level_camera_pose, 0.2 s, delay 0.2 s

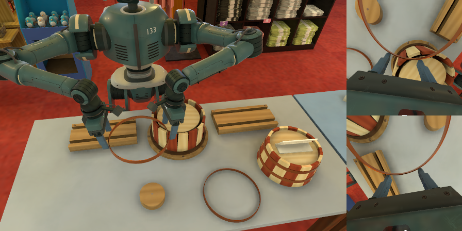R -229 668 566, 14 99 0, 7 -1 -100, 72. L -8 670 612, -13 99 -5, -35 1 94, 72. Base. Camera 830, 1 70 71, 100 -1 0
R443667391514599500507499400072 L498667403487599495465501594072 B500500500

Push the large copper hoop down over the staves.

R465667413518598500500500400070 L515667419483598495475500597070
